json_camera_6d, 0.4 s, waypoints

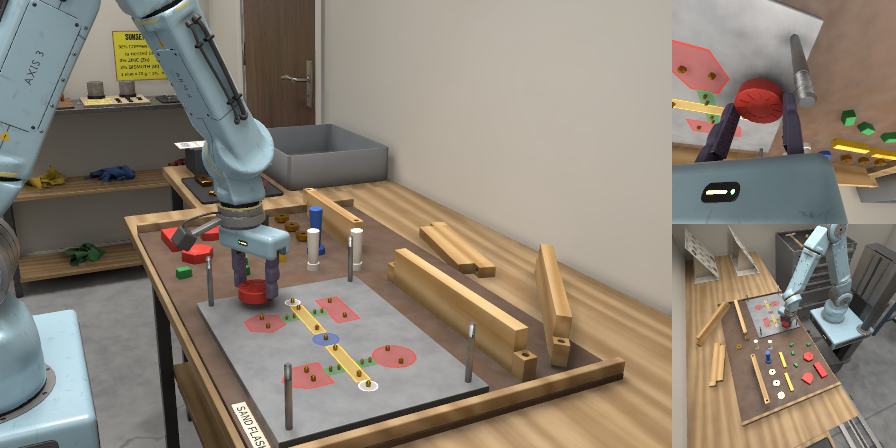R -137 82 981, -1 95 32, -79 -20 57, 52. Base. Camera 445, 1 -95 -32
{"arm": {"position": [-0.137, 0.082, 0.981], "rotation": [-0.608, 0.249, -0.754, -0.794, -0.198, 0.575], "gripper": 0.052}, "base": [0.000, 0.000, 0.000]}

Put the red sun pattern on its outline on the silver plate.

{"arm": {"position": [-0.012, 0.090, 0.891], "rotation": [-0.878, 0.146, -0.456, -0.479, -0.286, 0.830], "gripper": 0.043}, "base": [0.000, 0.000, 0.000]}
